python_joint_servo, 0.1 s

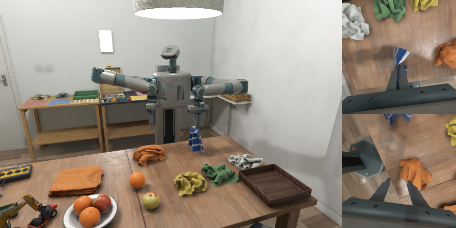R joints 122 54 -119 136 101 -76 16, 429 -261 188, 0 0 -100, 87 -50 0, 60. L joints 95 21 -91 109 95 -89 88, 528 22 171, 0 0 -100, 0 -100 0, 4. Torso joints 630. Base. Camera 1730 -536 712, -91 28 -32, 30 96 0
right.servo_j([2.121, 0.944, -2.073, 2.369, 1.760, -1.322, 0.272])
right.gripper.move(0.060)
left.servo_j([1.664, 0.358, -1.587, 1.900, 1.655, -1.557, 1.539])
left.gripper.move(0.004)
torso.move(0.630)
base.move(0.000, 0.000, 0.000)

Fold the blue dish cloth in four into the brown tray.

left.servo_j([1.686, 0.367, -1.569, 1.844, 1.681, -1.582, 1.477])
left.gripper.move(0.006)
